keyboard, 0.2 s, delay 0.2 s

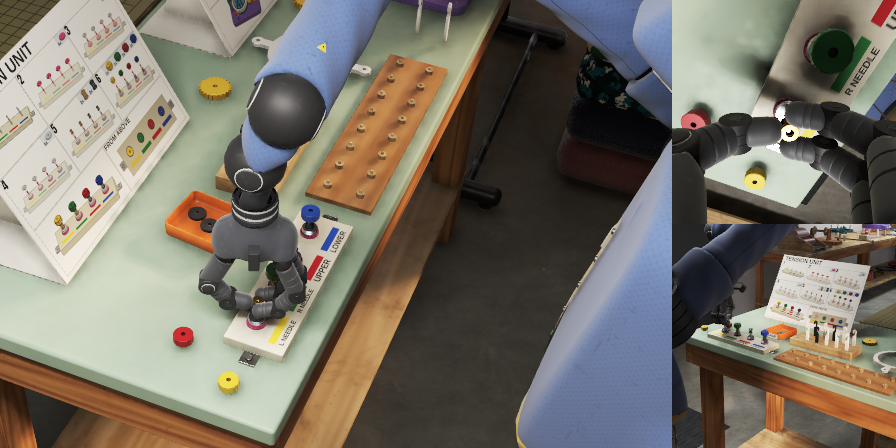R -46 1158 1038, 0 100 0, 100 0 2, 0, tips 0 -13 159, 15 10 160, -15 7 160. Base. Camera 2071, 4 69 72, 100 -6 0

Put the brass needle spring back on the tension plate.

> f5
